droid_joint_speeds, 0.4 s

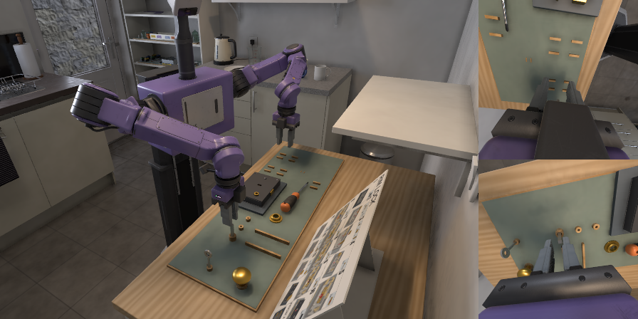R joints 135 44 37 106 -41 -77 51, 493 -247 94, 0 0 -100, -21 98 0, 20. L joints 131 62 55 135 -47 -95 12, 364 203 117, 0 0 -100, -99 -14 0, 37. Torso joints 735. Base. Camera 984 -720 679, -59 63 -50, 74 67 -3

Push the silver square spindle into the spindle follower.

[-0.09, -0.05, 0.00, -0.01, -0.07, 0.11, 0.00, 0.78, 0.00, 0.00, 0.00, 0.00, 0.00, 0.00, 0.00, 0.60, 0.000, 0.000, 0.000, 0.000]
